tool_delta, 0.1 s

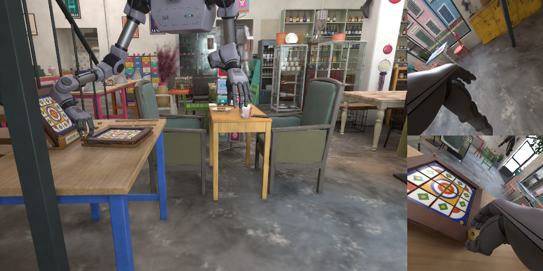R -570 323 1202, -1 100 -1, 95 1 -30, 33, tips 15 23 125, 23 71 126, 5 71 125, -11 40 66, -27 38 60. L 119 157 1048, 0 100 0, -20 0 98, 96, tips 15 12 123, 26 -105 124, 5 -106 125, -16 -106 122, -40 -102 103. Base. Camera 1162, 0 27 96, 100 1 0

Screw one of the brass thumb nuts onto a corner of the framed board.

R500501499499501444501t500500500i500500500m500500501r500500499l500500500 L500500500500500500500i500500500m500500500 B500500500
